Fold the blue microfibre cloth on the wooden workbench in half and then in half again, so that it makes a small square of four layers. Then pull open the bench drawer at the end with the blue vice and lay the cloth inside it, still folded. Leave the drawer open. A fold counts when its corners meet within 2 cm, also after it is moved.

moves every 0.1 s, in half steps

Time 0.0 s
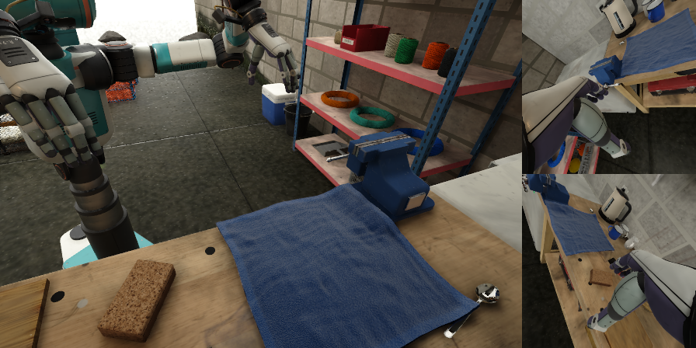C535 R431548337500600500584500445093t515490622i521603619m504605623r487605619l472601598e347533309 L507553423500600500416500555093t515510622i521397619m504395623r487394619l472398598e472550504

hold
R508502497500502500500t500504500i500497501m500496500r500496500l500498501 L504502490500502500500t500496500i500503501m500504500r500504500l500502501
R521506492500504500500t500507500i500494502m500493500r500493500l500495503 L510506477500508497500t500493500i500506502m500507500r500507500l500505503
R542516484499510501500t500510500i500491503m500490500r500490500l500493504 L522514452503514494500t500490500i500509503m500510500r500510500l500507504
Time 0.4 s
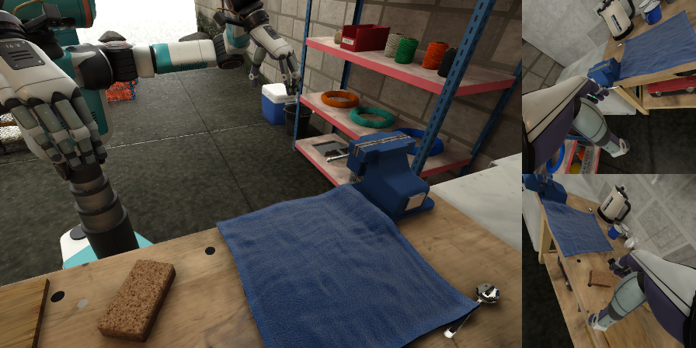C535 R435549336500600500582500443090t515495622i521600620m504600623r488600620l472598600e349533309 L508554419501600500419501558090t515505622i521400620m504400623r488400620l472402600e473550503

R565524475496514502500t500511500i500490503m500489500r500489500l500494503 L533520427504522493500t500489500i500510503m500511500r500511500l500506503
R582530469496516502500t500511500i500489502m500489500r500489500l501493503 L541522413502526491500t500489500i500511502m500511500r500511500l501507503
R586532467496518502500t500512500i500489501m500488500r500489500l501492503 L543524410501528490500t500488500i500511501m500512500r500511500l501508503
R586530467496520499500t500510500i500489501m500488500r500489500l501491503e568502521 L542524409502528489500t500490500i500511501m500512500r500511500l501509503
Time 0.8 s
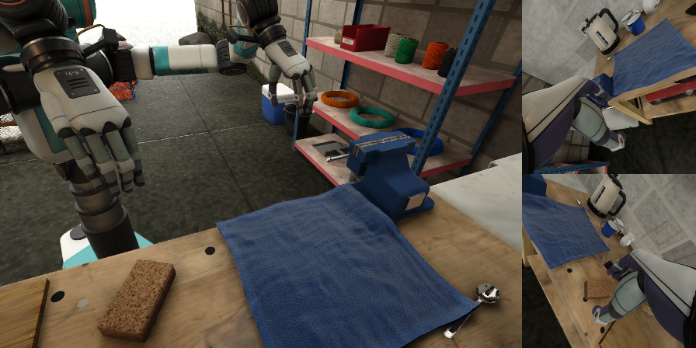C535 R453555329498600497574500433063t515508622i521586623m504586623r488587620l472589604e363535312 L518559400508600502432504574063t515492622i521414623m504414623r488413620l472411604e477552488

R586532467496520499500t500507500i500490500m500488500r500489500l500491503e566498525 L542526409502528489500t500492500i500510500m500512500r500511500l500509503
R585534466494518500500t500506500i500494500m500495500r500496500l500491502 L542532409504528490500t500494500i500506500m500505500r500504500l500509502
R586536467494518500500t500505500i500496500m500495500r500496500l500493502 L542540414504528490500t500495500i500504500m500505500r500504500l500507502
R585540469494520500500t500505500i500497500r500497500l500497501 L541548419502528489500t500495500i500503500r500503500l500503501
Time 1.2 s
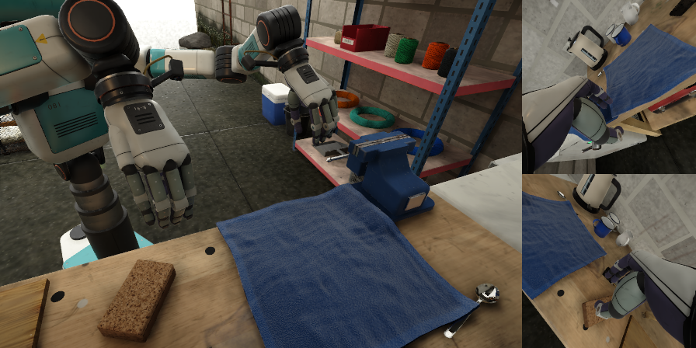C535 R470562322496600495565499424048t515515622i521578623m504578623r488580620l472580607e379535318 L526566382514599503448505585048t515484622i521421623m504422623r488420620l472420607e478554470

R582544469494520500500t500504499i500493500m500495499l500498500 L541554421502528489500t500496499i500507500m500505499l500502500e492512428
R579550469496518499500t500496500i500499500m500499500l500501500 L539558424501528490500t500504500i500501500m500501500l500499500e489508428
R576554469496518499500t500499500l500499500 L536560430501528490500t500502500l500501500
R573556469494518500500t500502500i500499500m500500501 L531554445501522490500t500499500i500501500m500499500
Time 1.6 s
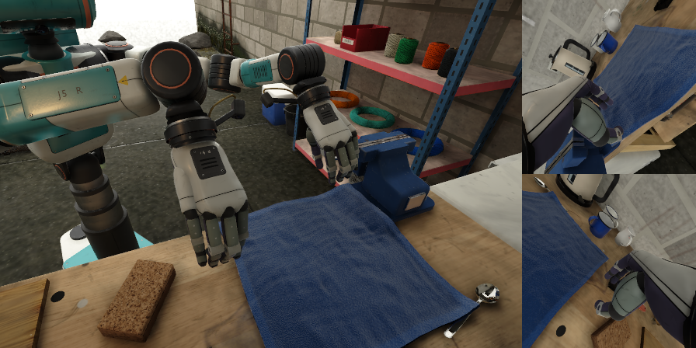C535 R487573315494600493553497415044t515516622i521575623m504575623r488577620l472579607e395540329 L535579365522598501468506595044t515484622i521425623m504425623r488423620l472421607e476556453

R571556472494518500500t501517497i500491499m500496499 L521536462501516493500t501483497i500509499m500504499
R557544479496514499500t500501500i500501500m500501500 L512518481t500499500i500499500m500499500
R539528487496510499500t500503500i500501500m500500499 L504506493499502499500t500497500i500499500m499500500
R521514492t499493501i500506500m500503500 Lt499507501i500494500m500497500
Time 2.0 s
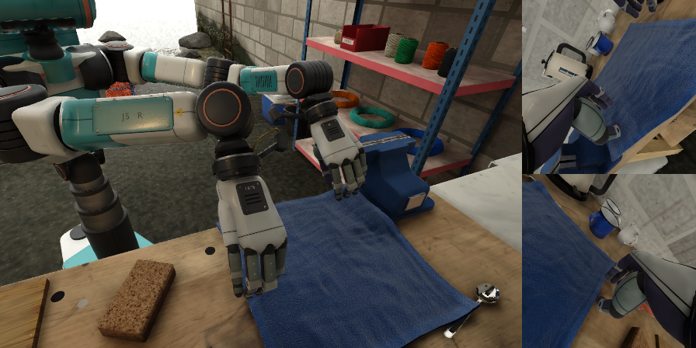C535 R500584310492599491543495410037t515522622i521574623m504575623r488577620l472578607e410545345 L539584360525597499475507597038t515478622i521426623m504425623r488423620l472422607e473556445

R507504498499502499500 Lm500499500
hold
Lt500501500
R500498500
hold
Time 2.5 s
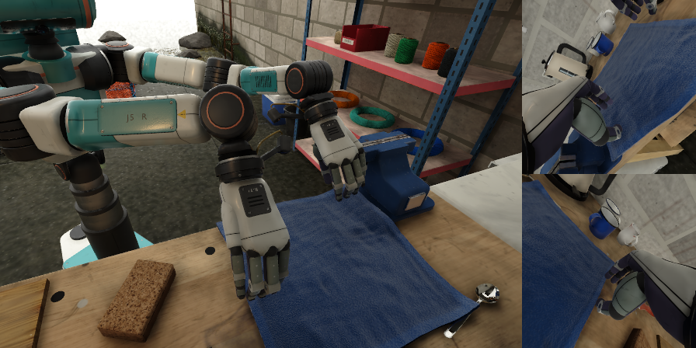C535 R501584309493599490542495410042t515519622i521576623m504576622r488577620l472578607e411545347 L539584360525597499475507597042t515481622i521424623m504424623r488423620l472422607e473557445

hold
L499496501
hold
hold
hold
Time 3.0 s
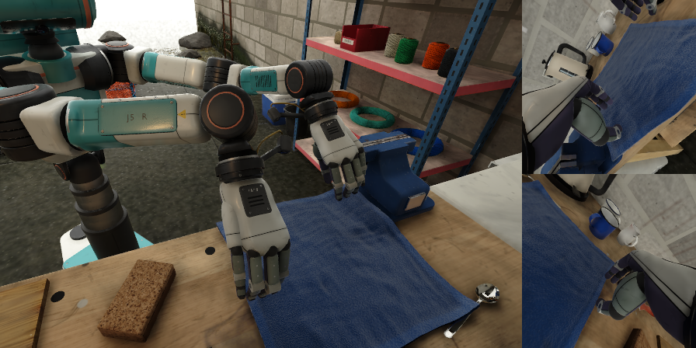C535 R501584309493599490542494410042t515519622i521576623m504576622r488577620l472578607e411545347 L539584360525597499475507597042t515481622i521424623m504424623r488423620l472422607e473557446

R499510501 L499508499
R497522500 L499520499
R496532502 L500532497
R493536502 L499536499
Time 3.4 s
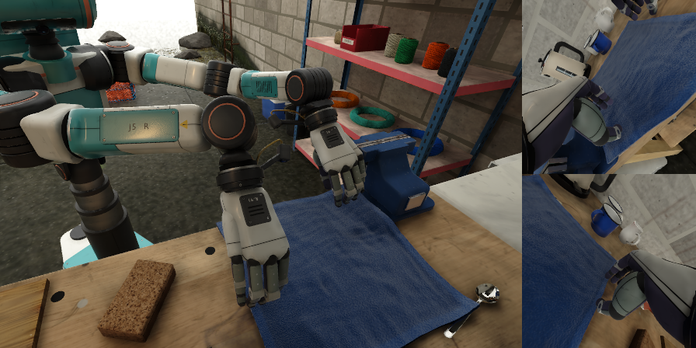C535 R500589309493599491542495410042t515519622i521576623m504576622r488577620l472578607e410548345 L539589359525597499475507597042t515481622i521424623m504424623r488423620l472422607e473559445

R495532503 L497532500
R500528503 L502530504
R504524504e502506504 L503524503
R501518501 L500518503
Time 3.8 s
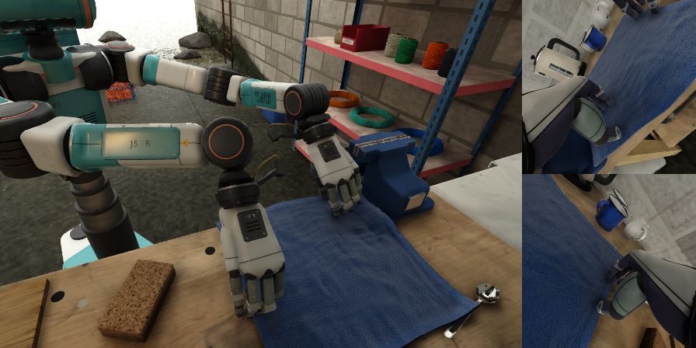C535 R500596309493599490543495410042t515519622i521576623m504576622r488577620l472578607e410551344 L539596359525597499475507597042t515481622i521424623m504424623r488423620l472422607e473563446

R500508503
R499504501 L499502501
R497504497t502498500 L501504496500502500500
Rt502498501 L500502497
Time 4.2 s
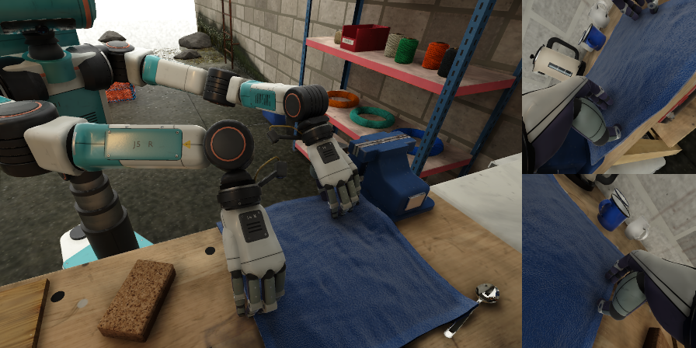C535 R500597310493599491543494410041t514520621i521576623m504576622r488577620l472578607e410551344 L539596359525597499476507597042t515481621i521424623m504424623r488423620l472422607e473563446

Rt502498501 Lt500501501
hold
R500504500 L500504500t501501501
R500506500 L501506499
Rt500498501 L503506500
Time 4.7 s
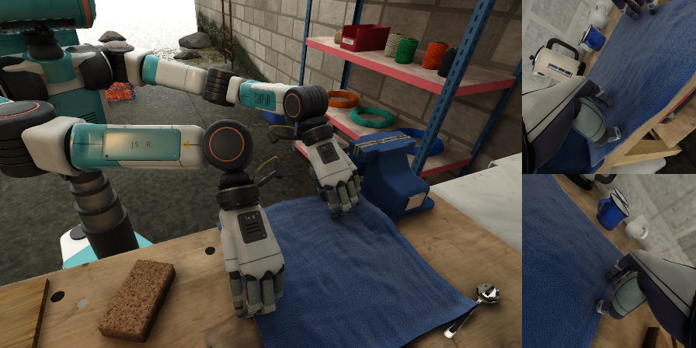C535 R500596310493599491542495410041t516520622i521576623m504576622r488577620l472578607e410551344 L538596359525597499476507597043t514482622i521424623m504424623r488423620l472422607e473563446

L501508501
Lt502500500
R501508499 L503510500
Lt502500500
Lt502499500
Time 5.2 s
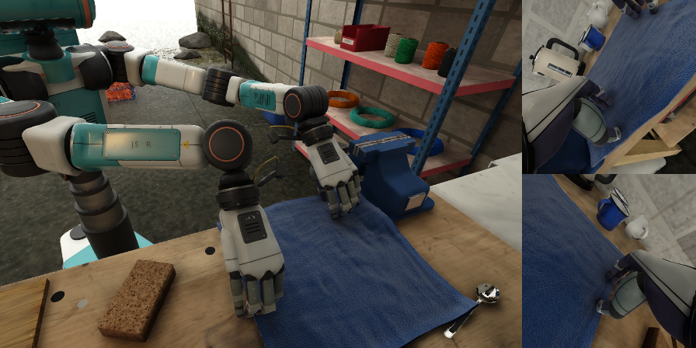C535 R500596310493599491542495410042t515519622i521576623m504576622r488577620l472578607e410551344 L539596359525597499476507597043t514482622i521424623m504424623r488423620l472422607e473563445

Rt499497500
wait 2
R499506499t500502500i500497500m500497500r500496500l500490501 Lt501497500i500503500m500503500r500504500l500510501
Rt500504500i500496500m500496500r500494500l500488501 Lt501495500i500504500m500504500r500506500l500512501
Rr500494500 Lm500504500
Ri500497500m500496500r500494500 Li500503500m500504500r500506500
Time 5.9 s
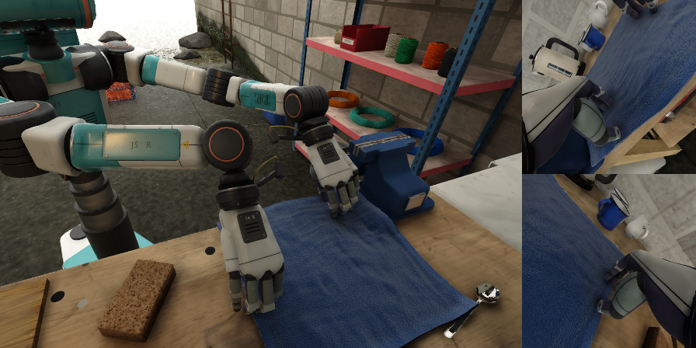C535 R500597310493599491542495410036t515521622i521573623m504573622r488572620l472567608e410551344 L539597359525597499476507597037t514480622i521427623m504427623r488428620l472433608e473563446

Rt500503500i500497500m500496500r500494500l500496500 Lt501496500i500503500m500504500r500506500l500504500
Rt500504500m500496500r500494500l500494500 Lm500504500r500506500l500506500
Ri500498500m500496500r500494500l500493500 Lt501496500i500503500m500504500r500506500l500507500
Rt500504500i500498500m500496500r500494500l500493499 Lt501496500i500503500m500504500r500506500l500507499
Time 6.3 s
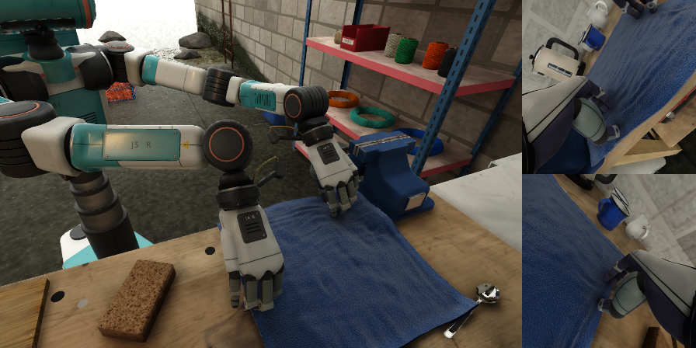C535 R500597310493599491542495410031t515523621i521570623m504568622r488565620l472561608e410551344 L539597359525597499476507597032t514478621i521430623m504432623r488435620l472439608e473563446

Rt500504500i500498500m500496500r500494500l500493499 Lt501495500m500504500r500506500l500507499
Rt501504500i500498500m500496500r500494500 Li500503500m500504500r500506500
Rt501504500i500497500m500496500r500494500l500498500 Lt502495500i500503500m500504500r500506500l500502500
Rt501504500m500496500r500494500 Li500503500m500504500r500506500
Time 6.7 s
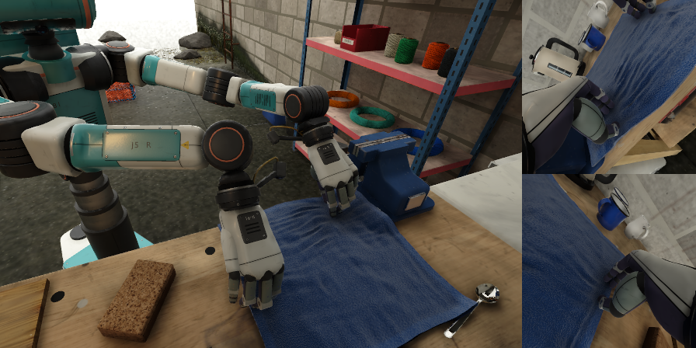C535 R500597310493599491542495410024t514526621i521568623m504563622r488557620l472555607e410551344 L539597359525597499476507597025t513474621i521432623m504437623r488442620l472445607e473563446

Rt501505500i500497500m500496500r500494500l500499500 Lt502495500i500504500m500504500r500506500l500501500
Ri500497500m500496500r500494500l500495499 Li500504500m500504500r500506500l500504499
Rt501505500i500497500m500496500r500494499 Lt502495501i500505500m500504501r500506500l500505499
Rt500505500i500497500m500496500 Lt502495500i500505499m500504500
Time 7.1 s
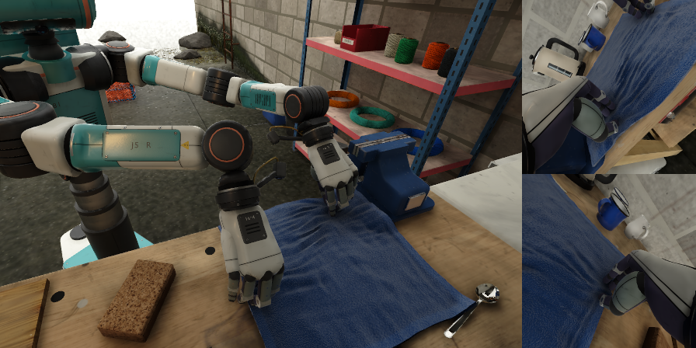C535 R500597310493599491542495410017t515530622i521565623m504559623r488551620l472552607e410551344 L539597359525597499476507597018t513471621i521435623m504441623r488449620l472447607e473564446

Ri500497500m500496501 Lt501495500i500506499m500505500
Rt500505500i500496499m500496500r500499500 Lt501494500m500506500
Rt501505500i500496499m500495500 Lt501494500i500502500
Rt501505500m500494499 Lt502494500i500502499m500505500
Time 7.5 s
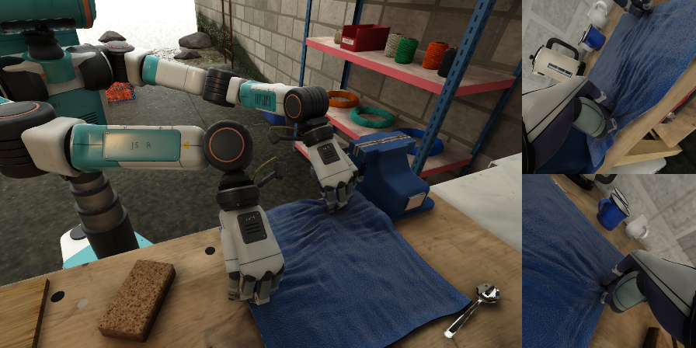C535 R500597310493599491542494410007t514535622i521560622m504554623r488548619l472550606e410551344 L539597359525597499476507597006t513465622i521440622m504448623r488452620l472450606e473564446

Rt501505500i500500501m500495500 Lt502494500i500505499m500505499
Rt501505500m500494499 Lt502494500i500503499m500505499
Rt501506500m500495499 Lt502499500i500499500
Rt501501500i500498500 Li500499500
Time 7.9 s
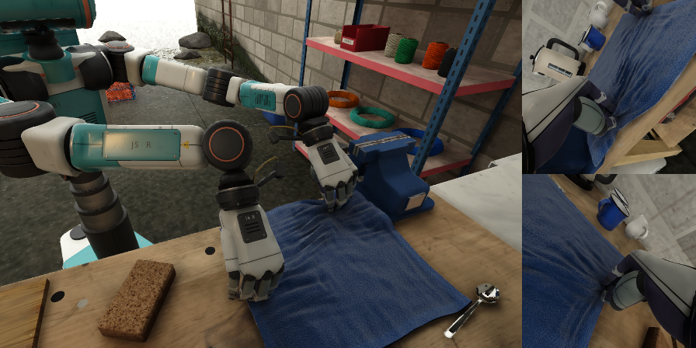C535 R500596310493599491543494410004t514537623i521560622m504551624r488548619l472550606e410551344 L539597359525597499476507597003t513464623i521442622m503449624r488452620l472450606e473564446

Ri500496499 Li500503499
Ri500495499
Ri500496499 Li500499501
Li500497501
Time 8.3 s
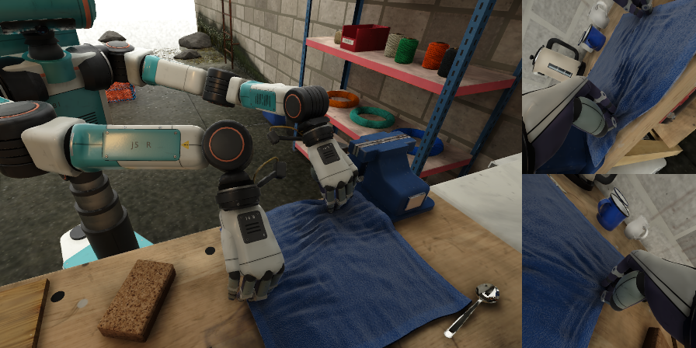C535 R500596310493599491543494410002t514536623i521556621m504551624r488548619l472550606e410551344 L539597359525597499476507597003t513464622i521444621m504450624r488452620l472450606e473564446

Ri500496499
Ri500496499 Li500501500
Ri500496499 Li500504499
Ri500495499 Li500505499
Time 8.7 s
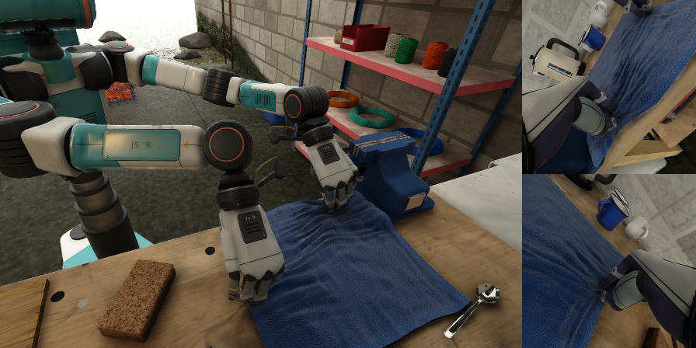C535 R500596310493599490543494410001t514536623i521552620m504551624r488548619l472550606e410551344 L539597359525597499476508597003t513464622i521443622m504450624r488452620l472450606e473564446

R500506500t501511497m501495498
Rt503526489i499489496m501491496 Li500504499
Rt506538479i498482492m502486493 Li500504499
Rt507541475i497480490m502485492 Li500505499
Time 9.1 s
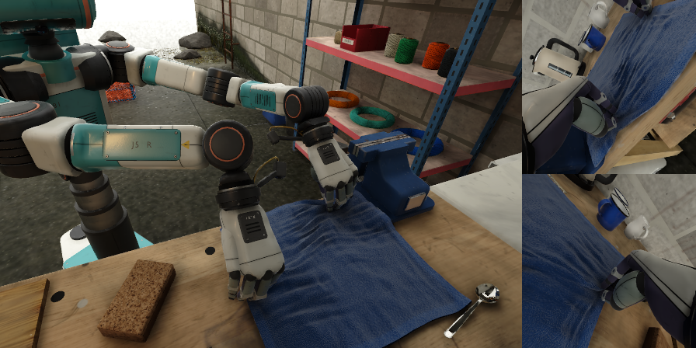C535 R500597310493599491543494410000t513537622i521549619m503550624r488548619l472550606e410551344 L539597359525597499476508597001t513464622i521447621m504450624r488452620l472450606e473564446

Li500505499
Rt508541475 Lt503490497m501505498
Ri497482490 Lt505475489i499511495m501509495
Rt508541475 Lt507463480i498518492m502514493
Ri497481490 Lt508460476i497520490m502515492
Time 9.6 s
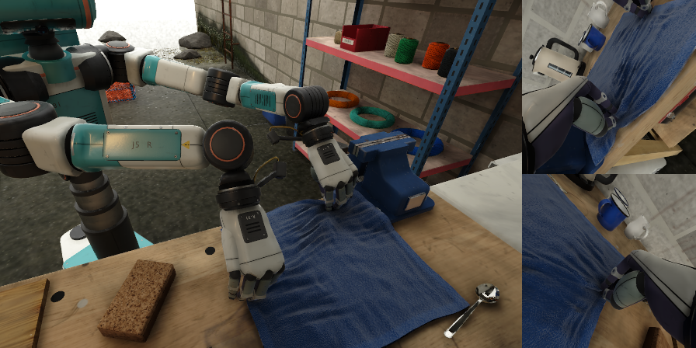C535 R500597310493599490543494410000t513539622i522548619m502551624r488548619l472550606e410551344 L539597359525597499476507597000t513462622i522449620m503450624r488452620l472450606e473564446

hold
Lt508461476
Lt508461476i498520490
hold
Lt508461476
Li498521489
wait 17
R500496497 L500494500
R500484497 L500484500
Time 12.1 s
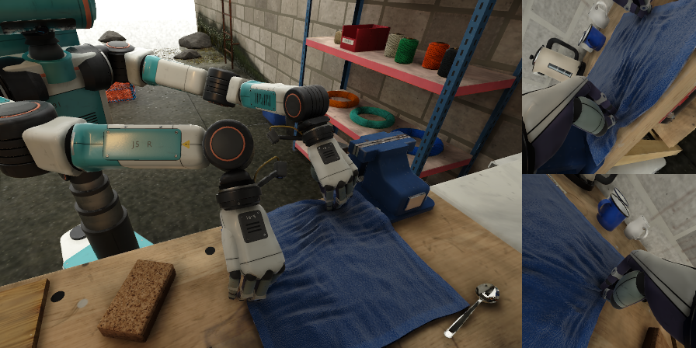C535 R500596310493599491542495410000t513539622i521548619m502551625r488548619l472550606e410551344 L539596359525597499476507597000t513461622i521449620m503450624r488452620l472450606e473563446

R499476499 L500476500
R497474500 L499474501
R497484500 L500484500
hold
